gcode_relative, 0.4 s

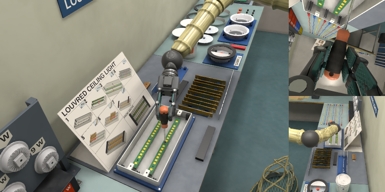R 703 157 182, -12 91 -38, -99 -14 -1, 32. Camera 515 742 812, 31 -69 -66, -94 -34 -8

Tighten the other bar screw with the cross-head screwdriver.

G91 G1 X-2.7 Y-1.5 Z0.9 A0.0 B0.0 C-15.8 S0.5
